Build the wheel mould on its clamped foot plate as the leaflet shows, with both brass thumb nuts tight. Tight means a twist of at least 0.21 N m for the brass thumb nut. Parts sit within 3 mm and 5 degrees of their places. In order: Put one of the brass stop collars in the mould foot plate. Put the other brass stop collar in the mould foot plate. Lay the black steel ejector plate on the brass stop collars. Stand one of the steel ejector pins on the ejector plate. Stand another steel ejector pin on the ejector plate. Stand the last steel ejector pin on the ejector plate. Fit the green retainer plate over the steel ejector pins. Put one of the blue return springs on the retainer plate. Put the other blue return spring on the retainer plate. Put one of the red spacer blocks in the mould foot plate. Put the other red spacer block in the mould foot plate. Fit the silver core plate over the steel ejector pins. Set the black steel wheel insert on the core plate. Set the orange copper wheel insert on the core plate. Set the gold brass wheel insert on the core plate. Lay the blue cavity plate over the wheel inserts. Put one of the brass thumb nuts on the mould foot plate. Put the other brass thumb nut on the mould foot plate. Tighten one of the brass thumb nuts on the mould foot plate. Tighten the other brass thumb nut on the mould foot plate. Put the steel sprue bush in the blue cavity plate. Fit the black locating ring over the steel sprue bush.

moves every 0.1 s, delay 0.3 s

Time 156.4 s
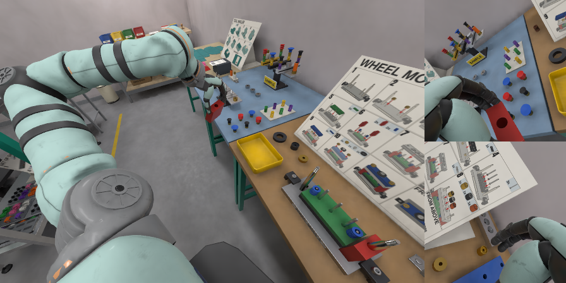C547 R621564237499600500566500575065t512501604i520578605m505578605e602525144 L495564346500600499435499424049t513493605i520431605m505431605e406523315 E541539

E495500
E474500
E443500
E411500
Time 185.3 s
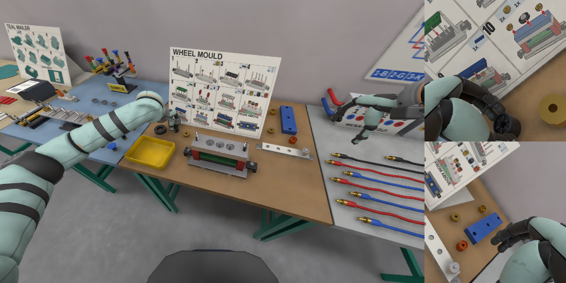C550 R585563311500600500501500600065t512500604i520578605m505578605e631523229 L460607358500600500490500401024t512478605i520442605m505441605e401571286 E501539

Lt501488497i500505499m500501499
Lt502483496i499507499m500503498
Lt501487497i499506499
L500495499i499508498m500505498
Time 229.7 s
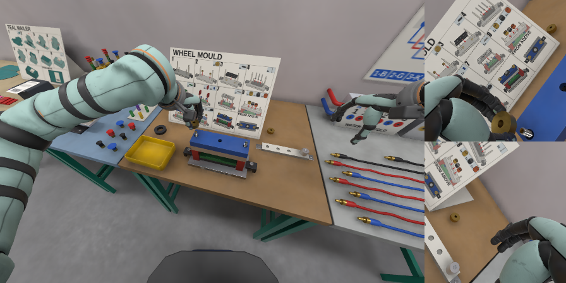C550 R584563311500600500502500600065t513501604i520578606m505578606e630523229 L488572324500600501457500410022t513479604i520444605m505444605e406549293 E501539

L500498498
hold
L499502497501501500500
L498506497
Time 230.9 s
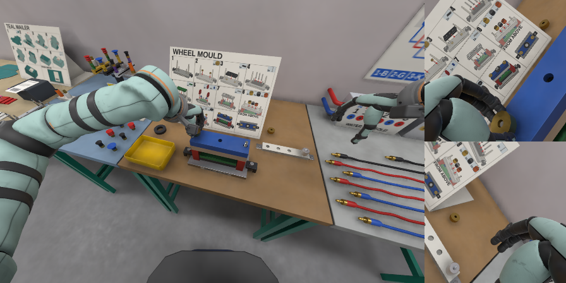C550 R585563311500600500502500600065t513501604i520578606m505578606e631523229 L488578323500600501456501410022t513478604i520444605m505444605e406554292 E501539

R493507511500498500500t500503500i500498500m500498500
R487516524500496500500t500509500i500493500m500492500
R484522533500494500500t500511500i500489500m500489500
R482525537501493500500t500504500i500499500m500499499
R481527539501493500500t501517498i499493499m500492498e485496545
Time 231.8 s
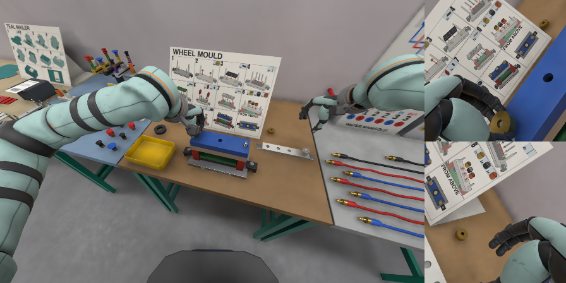C550 R575577332500600499489501599042t513515604i520569605m505568605e625520249 L488578323500600501456501410022t513478604i520443605m505444605e406554292 E501539

R483529535502493500500m500501501
R487527526502495500500
R492522516501497500500
R496511507
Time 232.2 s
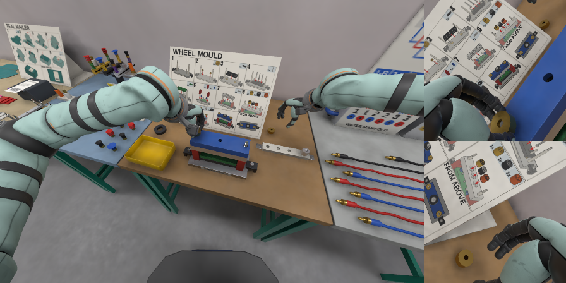C550 R567590349500600499479501598039t512514604i520566605m505566605e617524268 L488578323500600501456501410022t513478604i520443605m506444605e406554292 E501539

hold
hold
hold
R500512499501500501500
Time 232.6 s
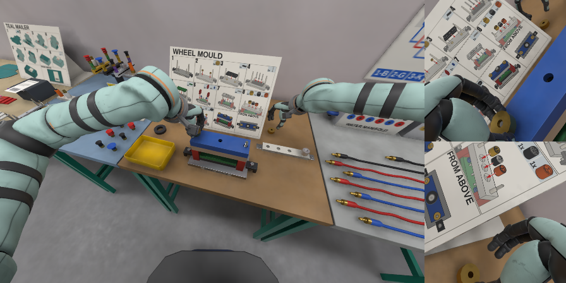C550 R564598355500600499476501597041t512513604i520566605m505566605e612529276 L488578323500600501456501410022t512478604i520444605m506444605e406554292 E501539

R501524498
R501523498
R499517499e495508507 Lt502488497
R499509499
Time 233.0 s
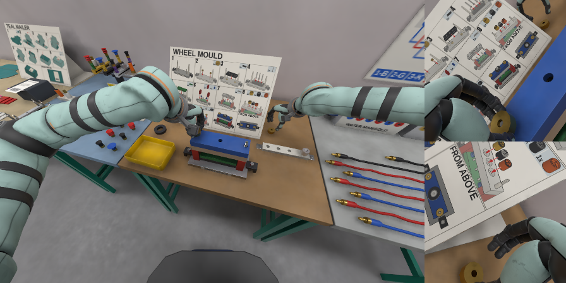C550 R564602355499600500476500597041t512513604i520566605m505566605e612531276 L488578323500600501456501410022t512478604i520444605m506444605e406554292 E501539

hold
hold
Rt500503501i500497500m500497500
Rt500505501i500495500m500495500
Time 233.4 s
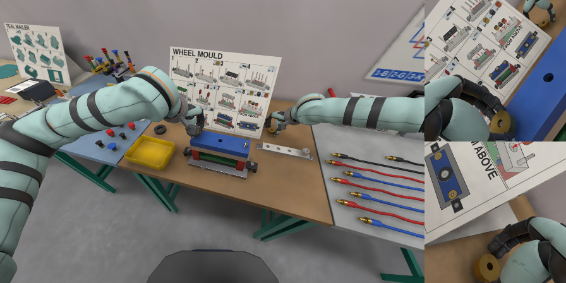C550 R565609355499600500476500597041t512513604i520566605m505566605e611534278 L488578323500600501456501410022t513478604i520444605m506444605e406554292 E501539

Rm500495500
Rt500505500i500495500m500495500
Rt500505500i500495500m500495500
Rt500505500i500495500m500495500
Rt500505500i500495500m500495500
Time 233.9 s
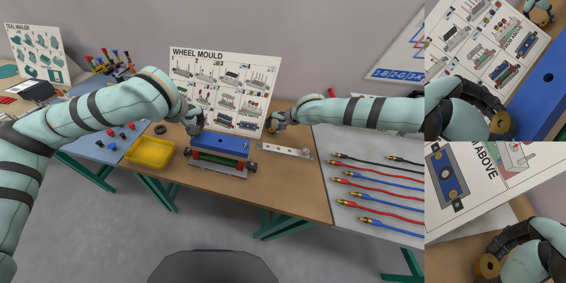C550 R565609355499600500476500597031t512517605i520561605m505561605e611534278 L488578323500600501456501410022t513478604i520444605m506444605e406554292 E501539

Rt500501500i500495500m500497500
Rt500505499i500499500m500498499
Rt501510497i499497499m500496498
Rt501516495i499495498m500494497
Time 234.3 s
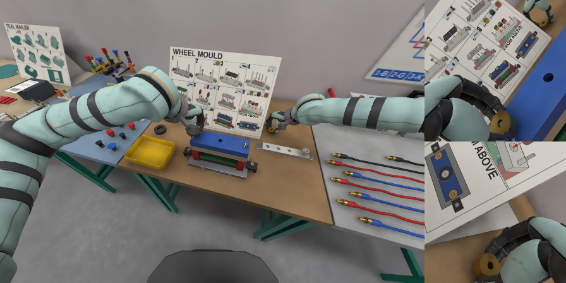C550 R565609355499600500476500597025t513520605i520557606m505557606e611534278 L488578323500600501456501410022t513478604i520444605m506444605e406554292 E501539

Ri499494498
R500496499500499500500t501514496i499493498m500492497
R500482498500497500500
R499465498500496500500
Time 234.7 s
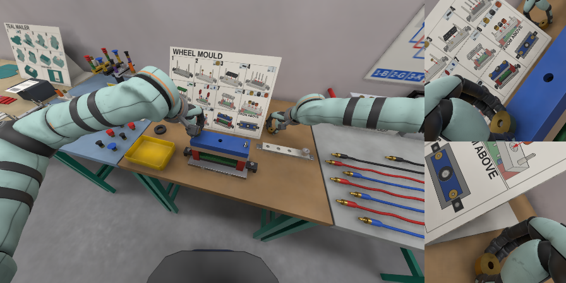C550 R565609355499600500476500597022t513522604i520557605m505557605e611534278 L488578323500600501456501410022t513478604i520444605m506444605e406554292 E501539

R499453499500494500500
R499446499500493500500
R499444498500492500500
R497444496500492500500
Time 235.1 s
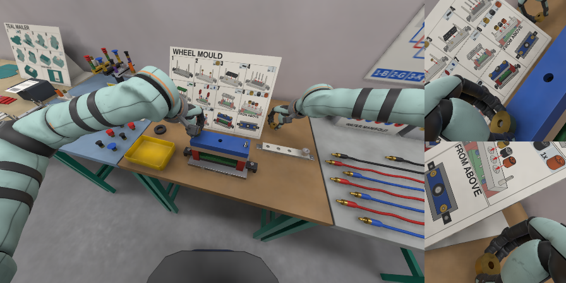C550 R564599355499600500471500596022t513522604i520556605m505557605e612531276 L488578323500600501456501410022t513478604i520444605m506444605e406554292 E501539

R493447492500492500500e498483494
R490451489500493500500e497482494
R485458484500493500500
R481466478500493500500 Lt503487497m499507498
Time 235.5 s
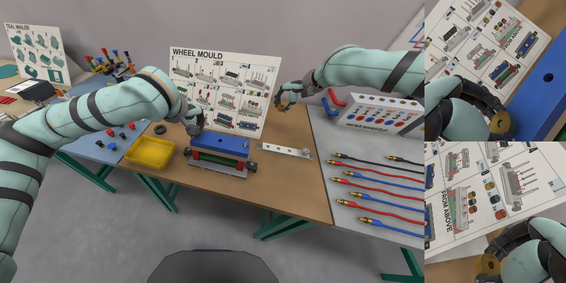C550 R564576354499600501460499592022t513522604i520556605m505557605e614523271 L488578323500600501456501410022t513478604i520444605m506444605e406554292 E501539

R476477473500494500500
R471487469499493500500
R468498464499493500500
R465507461500492500500
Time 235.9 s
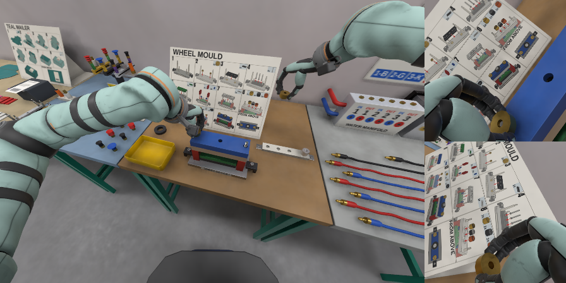C550 R557560347499600501450499587022t513522604i520556605m505557605e614517268 L488578323500600501456501410022t513478604i520444605m505444605e406554292 E501539

R464511461500492500500
R464515461499492500500
R465518461499492500500e492497508
R468518464499492501500e491497509
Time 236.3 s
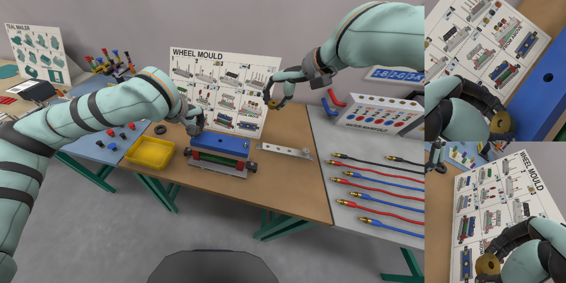C550 R542560331500600501441499581022t513522604i520556605m505557605e614514265 L488578323500600501456501410022t513478604i520444605m505444605e406554292 E501539

R476518473500494501500
R485517483500496500500
R493510491
hold
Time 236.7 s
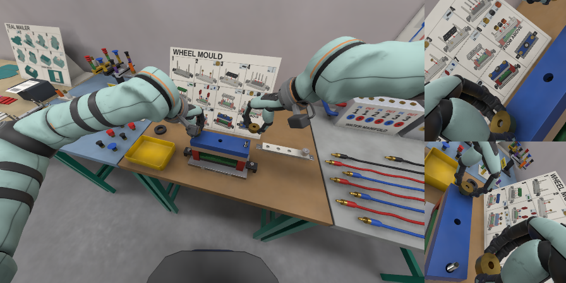C550 R528569316500600501432499573022t513522604i520556605m505557605e612513268 L488578323500600501456501410022t513478604i520443605m505444605e406554292 E501539

hold
hold
hold
hold
R500499499
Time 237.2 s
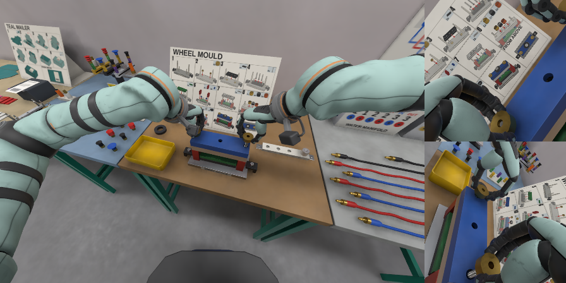C550 R526573313500600501430499572022t513522604i520556605m505557605e610513270 L488578323500600501456501410022t513478604i520443605m505444605e406554292 E501539

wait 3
R500502498500500501500
R501506497
R501507498501500501500
R500506499
R500506499
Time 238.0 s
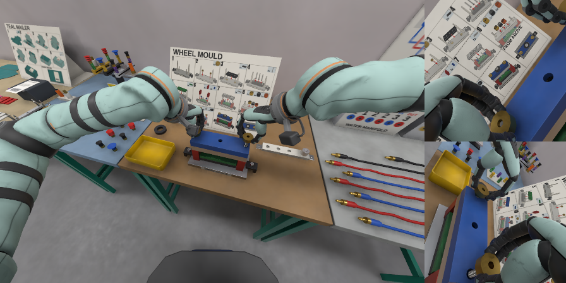C550 R526574313499600500430499572022t513522604i520556605m505557605e610514270 L488578323500600501456501410022t513478604i520443605m505444605e406554292 E501539

R500506499
hold
R499500498
hold
